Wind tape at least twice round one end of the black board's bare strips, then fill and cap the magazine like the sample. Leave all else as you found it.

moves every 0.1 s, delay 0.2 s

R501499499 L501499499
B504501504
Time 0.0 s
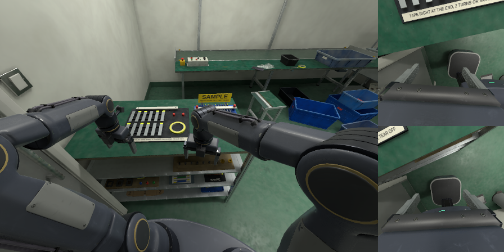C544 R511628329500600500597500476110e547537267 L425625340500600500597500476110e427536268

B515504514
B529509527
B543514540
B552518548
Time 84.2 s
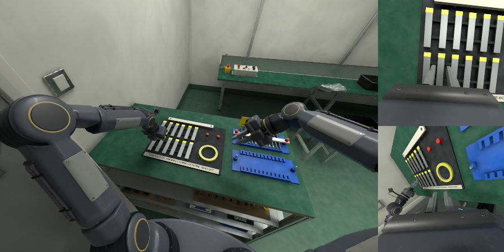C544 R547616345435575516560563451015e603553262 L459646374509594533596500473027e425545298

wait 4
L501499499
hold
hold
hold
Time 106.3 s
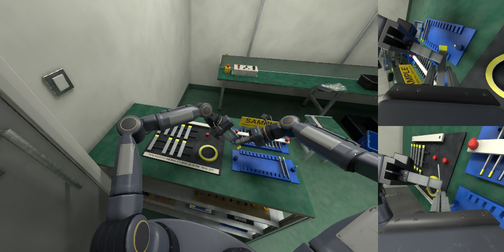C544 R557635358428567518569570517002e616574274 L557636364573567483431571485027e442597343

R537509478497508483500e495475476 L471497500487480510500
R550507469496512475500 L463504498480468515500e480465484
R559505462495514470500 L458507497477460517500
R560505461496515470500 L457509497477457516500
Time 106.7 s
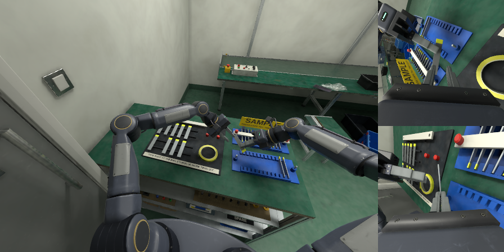C544 R563638355433572519575565513002e616569268 L552634364571568485430567476027e437591340

R557504464497515471500 L459508498479456515500
R554502466498514472500 L458508498480453514500
R542501473498511478500 L457508498482452511500
R528500482499508485500 L456508497484451509500
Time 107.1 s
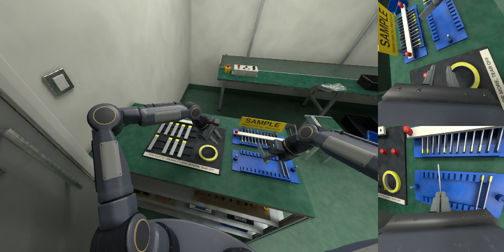C544 R590641339477594524596526490002e604551254 L533638364557582499453532418027e431573330

R516500490500504491500 L457508497487451508500
R508500494500502495500 L458507497489450507500
R504500496 L457507497491449505500e509473472
R501499498500501499500 L457506498493448503500e508478474
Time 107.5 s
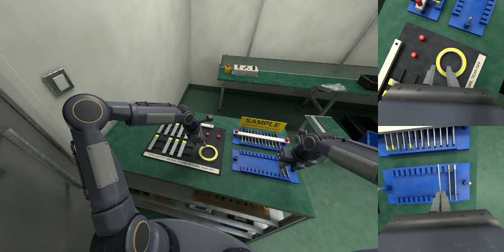C544 R603641331503597524598502478002e597545249 L516642363540591513516508402027e432556317

R500499499 L458506498496450501500
L462505497498454500500
L471504497500465500500
L480503498500476499500
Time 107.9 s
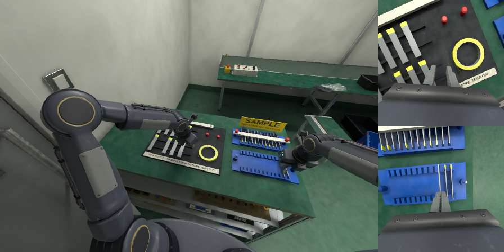C544 R605642330506597524597500477002e597545248 L498645363521594526577501436027e436546305

L488502499500485499500
L493500499500491500500
L497499499
L498499499500499500500
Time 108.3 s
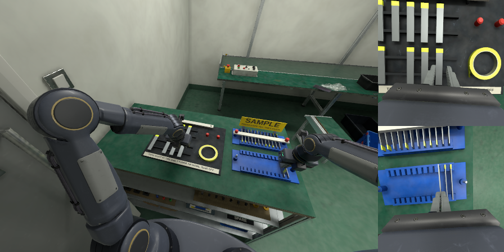C544 R605642330506597524597500477002e597545249 L489646362511594532595500470027e438542300

L499500499
hold
hold
hold
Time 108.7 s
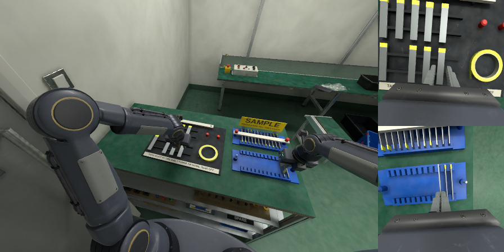C544 R605642330506597524597500477002e597545249 L488646362509594533596500473027e438542300

R499504499
R500509500
R500513500499499500500
R500514501
R500514502499500500500 L499499499
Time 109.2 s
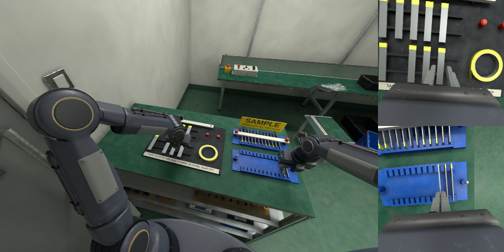C544 R605644330506597524597500477002e598545250 L488646362509594533596500473027e438542300

R500512503
R500508503
R501505502 L499501499
R500505500503500500500 L499508499501499500500
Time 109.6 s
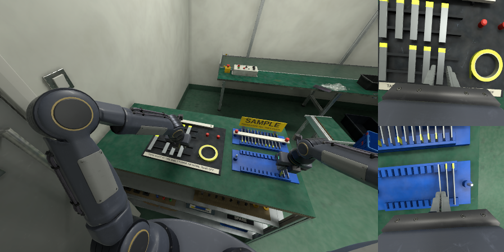C544 R605650331505597522597500477002e600548253 L488646362509594533596500473027e438542300

R499505499505500499500 L499515498
R500505498507500498500 L500518498
R499504498507500498510 L499516499500500500473
R499502498505500499507 L499509499
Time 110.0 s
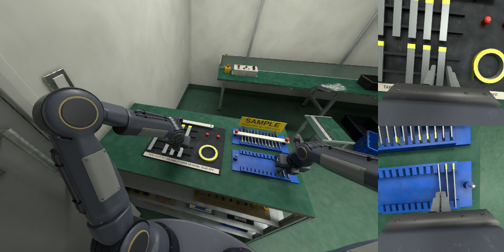C544 R605652332506596527597500477002e601548254 L488650362509594533597500474027e440543302

hold
hold
L499500499
hold
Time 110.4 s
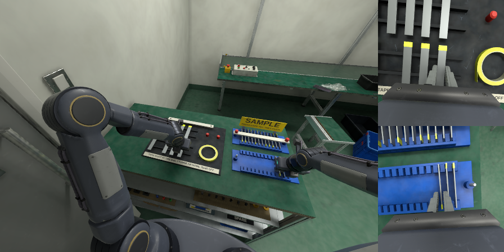C544 R605653331508594532597500477011e600547253 L488654362509594533597500474019e442544304

L499498499
R499493499 L499488499
R499486499 L501476499500501500500
R497478499500499501500 L506465498500509500500
R494474500499499503507 L513463497499519501500
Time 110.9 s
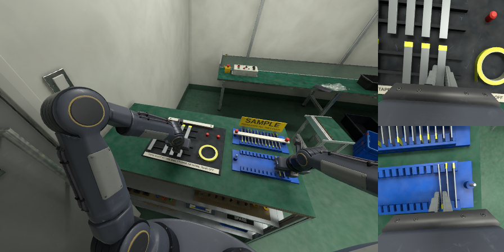C544 R605653331507594532597500477008e599547252 L488652361509594533597500474019e441543303

R482476504499496507500 L523474496500532501500
R471480507499493512500e506503495 L532488494500544500500
R460486509499491516500 L536496493502550499500
R457489509500490518500 L535498493505550498500e488518524
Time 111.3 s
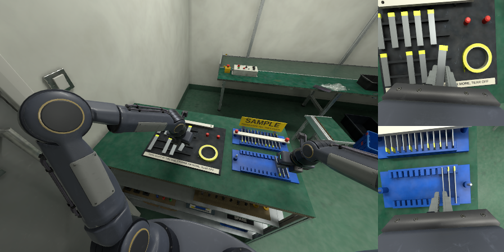C544 R602643332503595532598504480008e597545248 L493639361516594530587501451019e436542298

R454490510500489519500 L535498493508550496500
R454490510500489520500 L536498493510550495500
R454490510500490519500 L536498492512548493500
R455490509501490519500 L535498492514548492500
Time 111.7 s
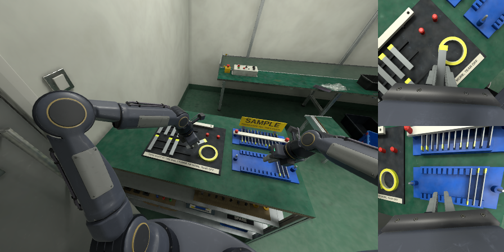C544 R585638336475592529596528493015e602548249 L508638358535592517534504406019e431549307

R456490509501490519500 L534497492516547490500
R458490508501490518500 L535497492518547488500
R464491507501492516500e517523517 L536497493520545486500
R472492505501494513500e514520514 L535497493521543485500
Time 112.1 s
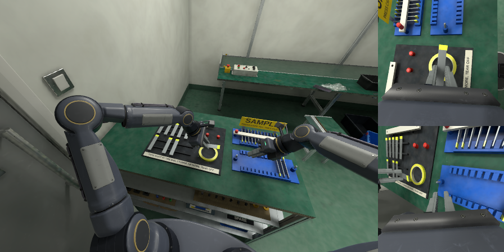C544 R566635340448582524585553507015e609555255 L523638355552586504469522408019e427560319

R482494503501496509500e510514510 L532496493521539485500
R486496502501497506500e506510508 L529496493521536485500
R491497501 L522497494517526487500
R494498500500499502500 L514498495511517491500
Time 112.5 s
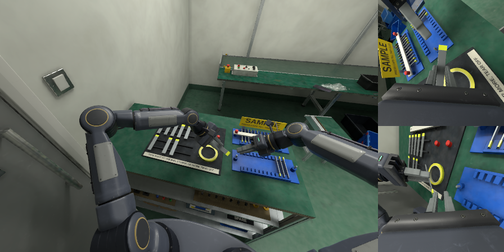C544 R554632343431570519572567515015e614563261 L537637352566575490432554451019e426579332

R496498499500499502500 L508498497507509495500
R497499499 L505499498504505497500
L502499498502503498500
R498499500 L500499499
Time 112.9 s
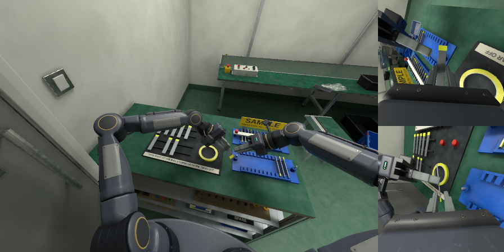C544 R552631343428567518570570516015e615564262 L544636351572568483430569481019e428590337

hold
hold
hold
hold
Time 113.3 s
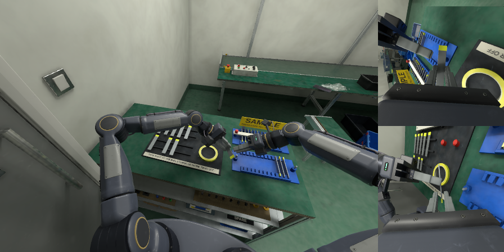C544 R551631344428567518569570517015e615565263 L545636351573567483431571485019e428591338

R495504500
R490508501
R487511501
R488510501500500500485
R492506500
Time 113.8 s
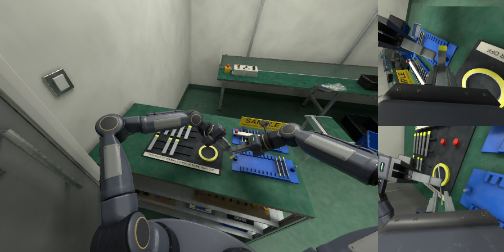C544 R549633344428567518569570517015e615565264 L545636351573567483431571485019e428591338

hold
hold
hold
hold
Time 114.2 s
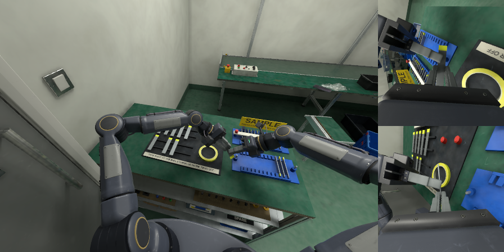C544 R546635344428567517569570517002e615566266 L545636351573567483431571485019e428591338

L500500499500500500510
L500500499500500500508
hold
hold
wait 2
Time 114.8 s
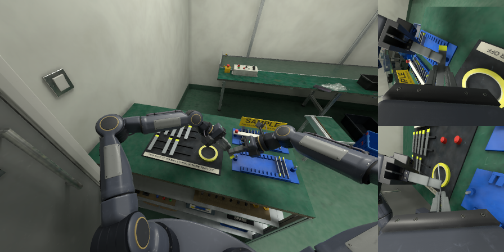C544 R546635344428567517569570517002e615566266 L545636351573566482431571485025e428591338

R501500499 L498498500
R511504497500501497500 L492495502498497502500
R524509493499504493500 L484493507495492505500
R543509488497508484500 L477497514487480510500e493478489
R559508484495512475500 L473504521480467515500e498469486
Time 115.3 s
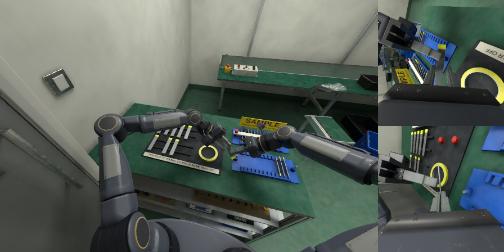C544 R549637344430569518571568516002e615566266 L543635351572567483430570482027e427590337

R567506481495514469500 L471508525477459517500
R570505480496515468500 L470508526477456517500
R569503481497515469500 L470508526479455515500
R562502483498514473500 L470508525481455513500
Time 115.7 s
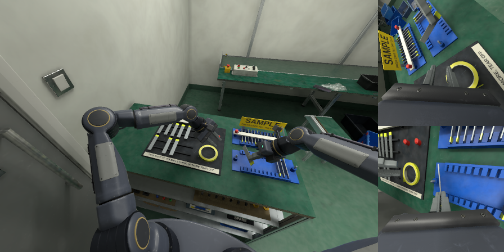C544 R573640338461589523592540498002e607554256 L533637361562578495439544434027e426578332

R549501487499511478500 L470508526483452511500
R533501491499508485500 L470508526485451510500
R519500494499505491500 L470508526487450508500
R510499497500502495500 L470507525489450506500e517484491
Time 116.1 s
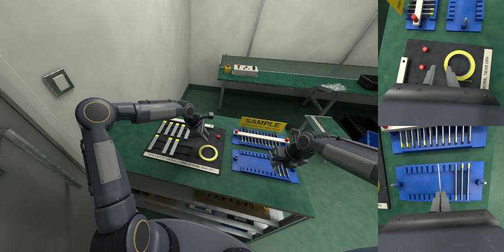C544 R594641332495597524598510482002e597545250 L522640370549587506482517403027e431565325

R505499498 L469507526492448504500e518486492
R502499498500500499500 L469507525494449503500e520488494
R500500498 L471506523496451502500e521490495
L472505522498454500500
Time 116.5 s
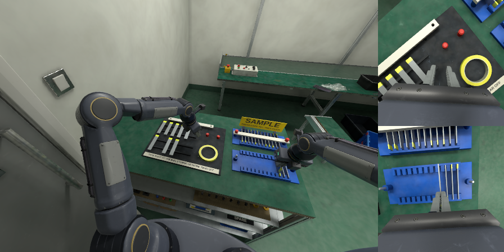C544 R600642331505597524598501478002e596544250 L508644382528593522558502418027e439557321

L479504517500465499500
L485502511501476499500
L492501506501485500500
L495500503501492500500
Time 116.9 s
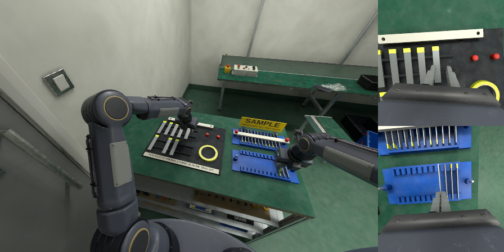C544 R600642331505597523598500478002e596544250 L499646390514594531591500459027e446554319

L497500501500496500500
hold
hold
hold
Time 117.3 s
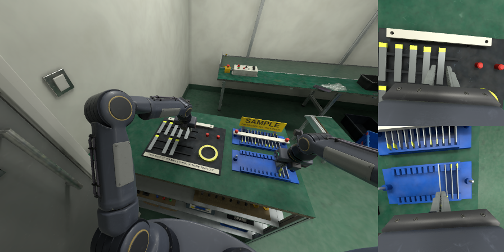C544 R600642331505597523598500478002e596544250 L496647392509594533596500474027e448554319

R499504500
R499509501
R499514501e508507508
R500515501e509508509
R500514501499501500500
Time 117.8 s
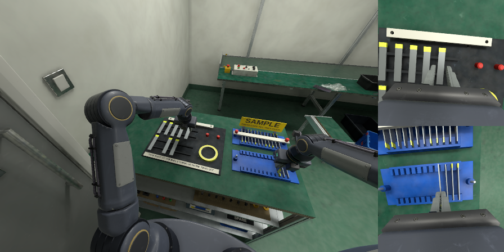C544 R600644331505597523597500478002e596545251 L496647392509594533596500474027e448554319

R501511502
R500508503
R500506502 L499501499
R500505501503500499500 L499507499500499500500
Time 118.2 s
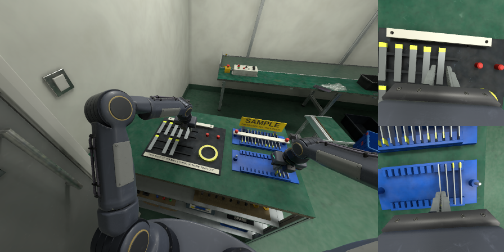C544 R600650332505597522597500477002e599547255 L496647392509594533596500474027e448554318

R500505500506500498500 L498515500500498500500
R500505499507500498500 L499518500
R499504499506500499510 L499515500500500500473
R499503499504500499507 L500508499
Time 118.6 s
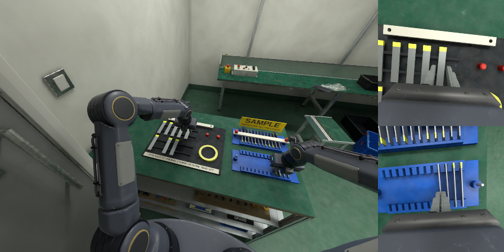C544 R601653333507596527597500477002e600548256 L496651393508594533597500475027e449555320

hold
hold
L499500499
hold
